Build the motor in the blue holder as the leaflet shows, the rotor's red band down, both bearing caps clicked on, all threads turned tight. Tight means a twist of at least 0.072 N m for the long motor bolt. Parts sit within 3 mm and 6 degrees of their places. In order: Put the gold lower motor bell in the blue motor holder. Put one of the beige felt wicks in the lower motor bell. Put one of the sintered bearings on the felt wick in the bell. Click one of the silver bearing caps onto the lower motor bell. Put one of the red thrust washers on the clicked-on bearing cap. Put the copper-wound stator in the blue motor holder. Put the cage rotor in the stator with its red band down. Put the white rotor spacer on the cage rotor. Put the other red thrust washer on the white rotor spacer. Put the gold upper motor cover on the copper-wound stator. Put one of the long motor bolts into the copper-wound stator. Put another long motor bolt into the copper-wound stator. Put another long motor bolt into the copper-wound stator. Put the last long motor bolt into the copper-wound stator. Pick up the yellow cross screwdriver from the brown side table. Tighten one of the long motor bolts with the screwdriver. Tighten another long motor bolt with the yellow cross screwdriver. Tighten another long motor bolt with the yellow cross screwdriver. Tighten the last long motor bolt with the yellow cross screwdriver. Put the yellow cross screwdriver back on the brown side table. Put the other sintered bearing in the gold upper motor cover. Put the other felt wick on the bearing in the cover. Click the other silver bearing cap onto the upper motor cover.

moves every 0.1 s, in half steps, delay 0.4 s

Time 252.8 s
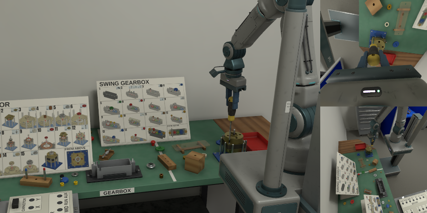C521 R572645635505600503476499597031e599530573

R500504500499620498500
R502504499500620500500
R502504499500620500500
R502504499500620500500
R502504499497620499500
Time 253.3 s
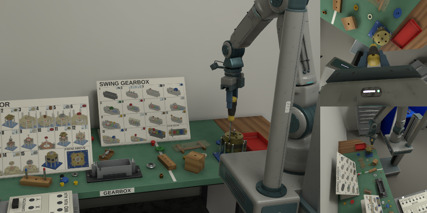C521 R573645635505600497567499574031e597531574

R502504499497620499500e489500497
R502504499498620501500
R501504497500620500500
R501504497500620500500
R501504497500620500500
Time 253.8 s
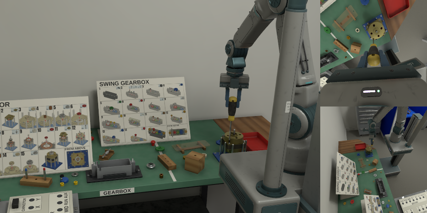C521 R573645635499600495593499464031e595531574

R501504497500620500500
R499504498500620500500
R499504498498612501500
R499498498498572501500
R499490498500520500500
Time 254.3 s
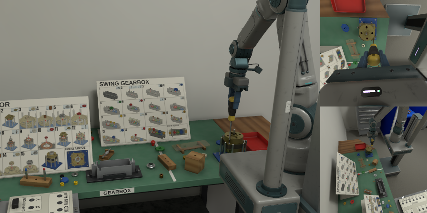C521 R574645635495600499511500401031e595530571

R500490500500458500500
R501494502498410501500
R499498503498388501500
R499500503498384501500
R500500500501382502500
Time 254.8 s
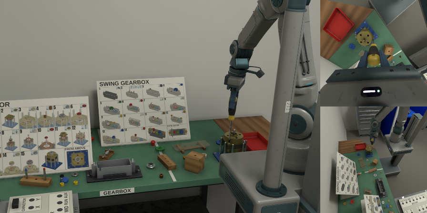C521 R573644635495600501473500404031e597530569

R499500503501382502500
R498498501498384501500e491504508
R498500501498384501500
R497500499500382500500
R498500501500382500500
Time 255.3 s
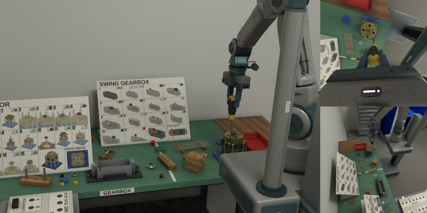C521 R573644635496600496563500422031e596530572

R498498501500384500500
R497500499501384502500
R499500498501382502500
R501498497500382500500
R501498497500384500500
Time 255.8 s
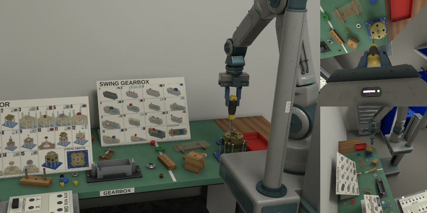C521 R573644635502600494598499519031e595531574

R501500497498384501500
R501500497498384501500
R502500499500382500500
R501500497500382500500
R501498497500384500500
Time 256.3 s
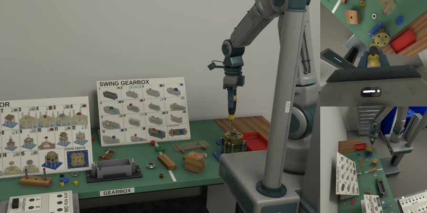C521 R572644635506600499529499596031e598530573

R502500499498384501500
R502500499499390503500
R502506499501430502500
R500512500
R500512500500496500500
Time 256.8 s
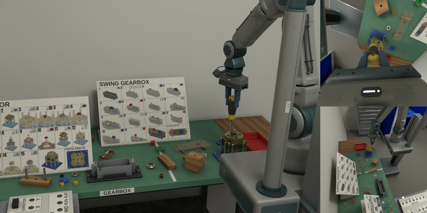C521 R573644634503600505422500562031e601529571

hold
hold
hold
R498504501499548498500
R498504501499596498500
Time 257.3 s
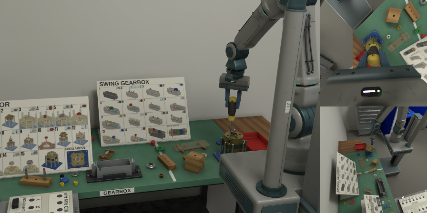C521 R573645634501600506406499535031e602529571

R499504503500616500500
R501504502500618500500e481504507
R501504502500620500500
R500504500499620498500
R500504500499618498500
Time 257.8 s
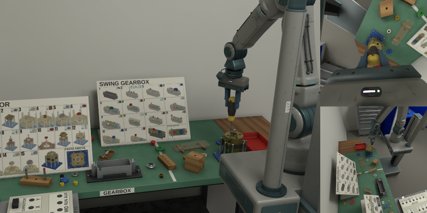C521 R573645634504600505430499571031e601530572

R500504500499618498500
R500504500499620498500
R502504499500620500500
R502504499500618500500
R502504499497618499500
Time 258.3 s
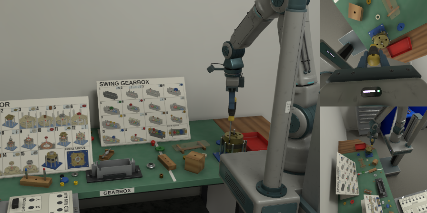C521 R573645635506600499530499595031e597530573

R500504500497618499500
R502504499499618498500e487500498
R502504499500620500500
R502504499500616500500
R502504499498596501500
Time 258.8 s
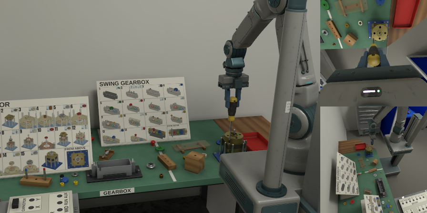C521 R573645635501600495600499508031e595531574

R501504497498578501500
R499504498500568500500
R499504498500566500500
R499504498498566501500
R499504498498564501500
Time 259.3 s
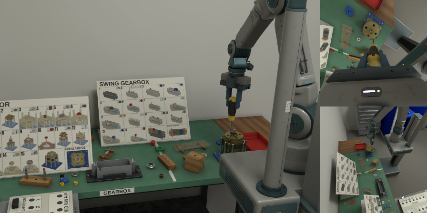C521 R573645635496600496571500429031e594531573

R499504498498550501500
R499504498500534500500
R500500500500494500500
hold
hold
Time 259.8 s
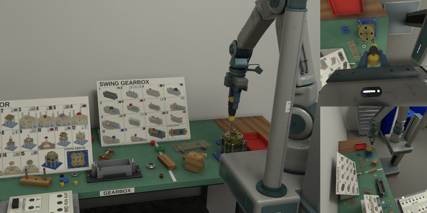C521 R573645635495600498519499402031e594530571

hold
hold
R500484500
R500470500500496500500
R500464500500474500500
R499468503500446500500
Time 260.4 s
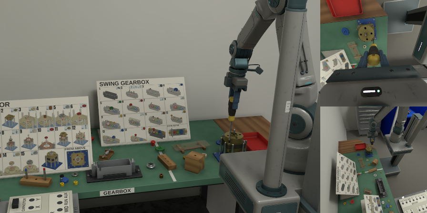C521 R573645635495600498521499402031e594530571

R500474507500422500500
R498478508500406500500
R497482511498398501500
R497486514500394500500
R498492515501394502500
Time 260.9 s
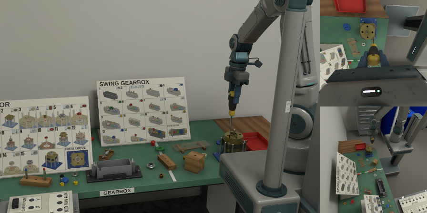C521 R573638635496600497547499412031e598529568

R497494514501394502500
R496494517500394500500
R496494517500394500500
R496496517498394501500
R496496517501394502500
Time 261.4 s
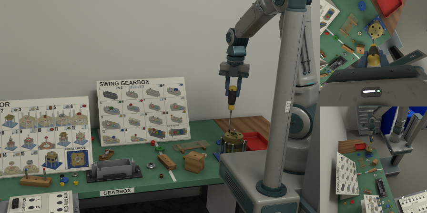C521 R573634639499600495599500488031e597530571

R496498517501394502500
R496496517500394500500
R495496519500394500500
R495498519499394503500e494502506
R495502519499394503500
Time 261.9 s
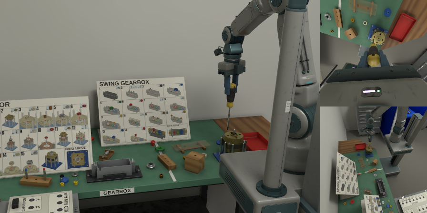C521 R572633643503600497572500569031e597530573

R494504518500394500500
R496510517500396500500
R496516512501400502500
R496522509501418502500
R498528504500438500500
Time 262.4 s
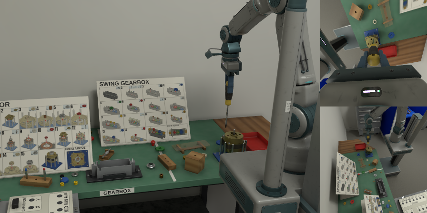C521 R570633648504600501482500598031e596531576

R500532500500466500500
R500530500500488500500
R500518500
hold
hold
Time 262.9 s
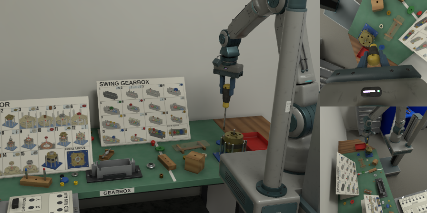C521 R569638651502600504417500555031e596532580

hold
hold
hold
hold
hold
hold
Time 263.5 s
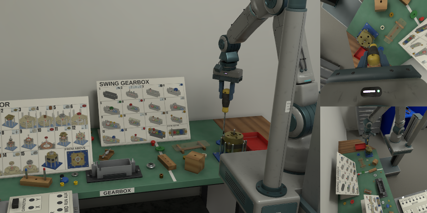C521 R569642651502600504414500551031e595533582

R503502501502508499500
R504506502503514501500
R501508502503510501500
R500508500
R500508500
R500506500
R500504500
hold
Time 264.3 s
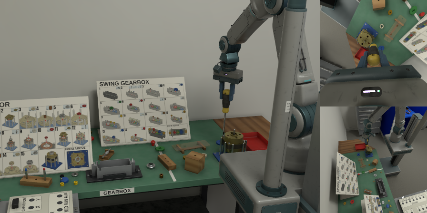C521 R569643651502600505417499556031e594533582

hold
R500504500500546500500
R500504500499592498500
R498504501499610498500
R498504501499610498500
R500504500500610500500e472508503
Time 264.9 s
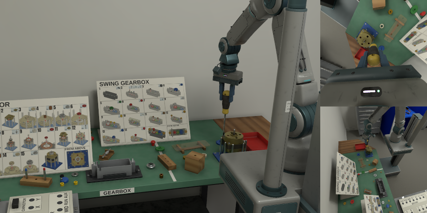C521 R569644651503600505419499559031e593533582

R500504500500612500500
R498504501499612498500
R499504503499612498500
R500504500500610500500
R502504499500610500500
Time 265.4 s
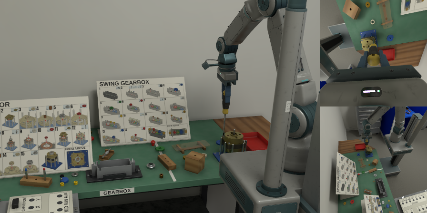C521 R569644651505600501496499600031e589535583

R502504499500612500500e476508499
R500504500500612500500
R500504500499610498500
R500504500500610500500
R502504499500612500500
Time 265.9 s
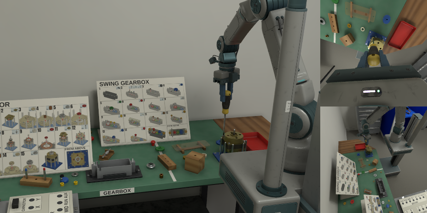C521 R569644652504600496583499556031e584536583

R502504499500612500500e478506490
R501504497500612500500
R499504498500612500500
R499504498500610500500
R499504498500610500500e466512483
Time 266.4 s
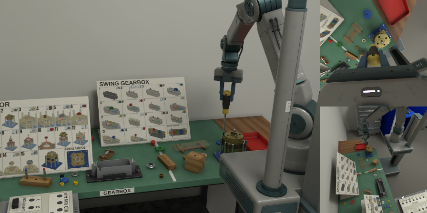C521 R570644652498600495586500450031e577538581

R499504498500612500500
R499504498500604500500
R499496498500566500500
R500490500500518500500
R500490500500456500500
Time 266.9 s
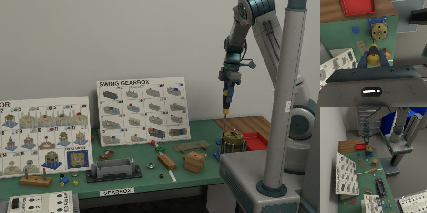C521 R570644651494600499503500400031e570540576

R501496502500408500500
R499498503499388503500
R499498503499384503500e527492521
R498498501501384502500
R498500501500384500500
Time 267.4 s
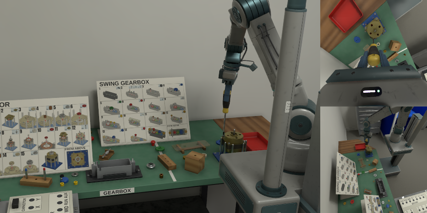C521 R570643651495600501478500402031e570540575

R498500501500384500500
R498498501498382501500
R499498498501382502500
R500500500501384502500
R500500500500384500500e511498503
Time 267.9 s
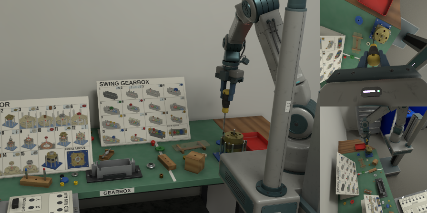C521 R570643652497600495581499442031e578537581

R497498499500384500500
R496498498500384500500
R501500497498384501500
R502500499498382501500
R500500500501382502500
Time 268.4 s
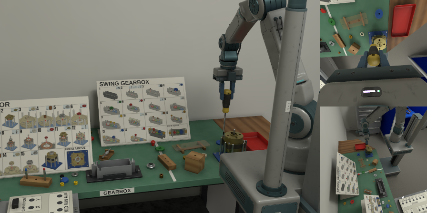C521 R569643652503600495589499545031e583536582

R501500497501384502500
R501498497500384500500
R501498497500382500500e516494492
R501500497500382500500
R502500499498384501500
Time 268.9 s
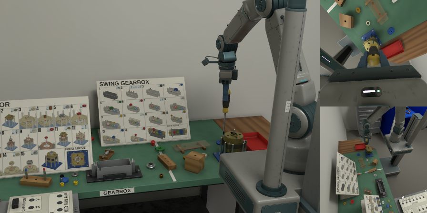C521 R569643651506600500513500599031e588535582

R503500501498392501500
R502508499501432502500
R501512497501474502500
R500508500
R500504500
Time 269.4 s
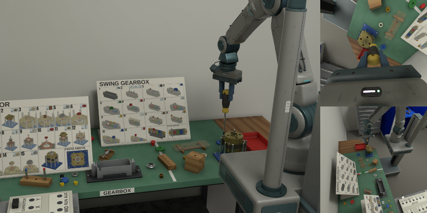C521 R569643651503600505418500558031e594533581

hold
hold
R498504501500550500500
R498504501497598499500
R498504501499616498500
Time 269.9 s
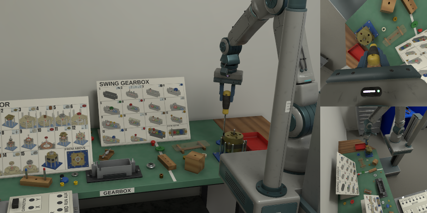C521 R569644651501600506405499530031e595533582

R498504501500618500500e471508502
R500504500500620500500
R498504501499620498500
R499504503499620498500
R501504502500620500500
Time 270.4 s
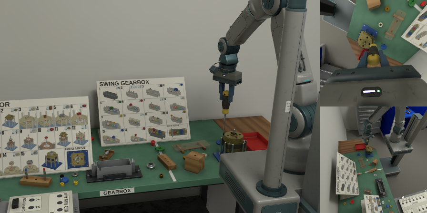C521 R569644651505600504443499582031e591534582

R501504502500620500500
R500504500499620498500e471510502
R500504500499620498500
R502504499500620500500
R502504499500620500500
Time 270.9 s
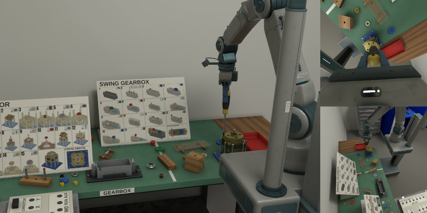C521 R569644652505600499537499593031e586536583

R500504500497620499500e474508495
R500504500499620498500
R501504497499620498500
R501504497500620500500
R501504497500620500500e470508486
